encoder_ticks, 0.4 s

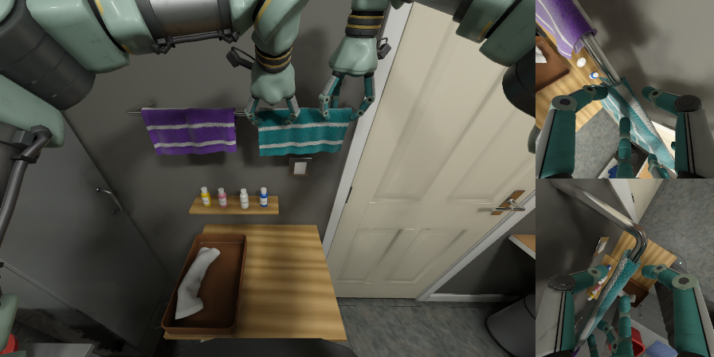R joints 131 20 -103 58 -112 129 -8, 577 -177 589, 20 0 -98, -98 1 -20, 56, tips 0 -36 147, 31 18 147, -31 18 147. L joints 130 10 -94 83 -122 104 40, 576 -11 583, 64 -1 -77, 77 -1 64, 56, tips 0 36 147, 31 -18 146, -31 -18 147. Torso joints 506. Base. Head 0 35. Camera 116 -1 708, 82 0 -58, 0 -100 0
3537,2279,875,2709,777,3512,1955,56,0,-36,147,31,18,147,-31,18,147,3523,2158,981,2994,656,3226,2509,56,0,36,147,31,-18,146,-31,-18,147,506,0,0,2048,2048,2445

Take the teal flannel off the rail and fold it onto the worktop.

3534,2281,877,2713,776,3508,1960,57,0,-36,147,31,18,147,-31,18,147,3520,2158,980,2992,655,3224,2509,56,0,36,147,32,-18,146,-31,-18,147,506,0,0,2048,2047,2446
